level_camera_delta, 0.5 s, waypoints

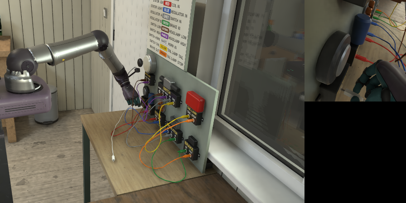R -31 694 1558, 34 93 15, 39 1 -92, 0, tips 17 36 106, 19 55 109, 7 45 62, -10 43 55, -22 42 50. Base. Camera 742, 3 39 92, 100 -7 0

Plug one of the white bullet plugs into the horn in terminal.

R513498506500500500500t506522486i505480485m500500500r500499501l500500500 B500500500
